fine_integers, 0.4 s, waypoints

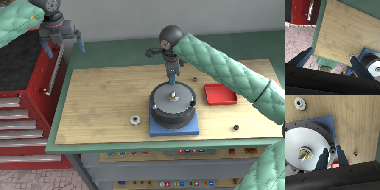R 757 -343 157, 0 0 -100, 100 -5 0, 24. L 810 43 323, 0 0 -100, 0 -100 0, 110. Camera 57 -214 930, 64 0 -77, -10 -99 -8
75673,-34286,15724,22771,21608,-3,2443,80964,4305,32279,-31397,-2,28,11000

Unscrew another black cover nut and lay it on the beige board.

75696,-34278,15718,29908,9588,-37,2443,80951,4339,32281,-31409,-3,11,11000
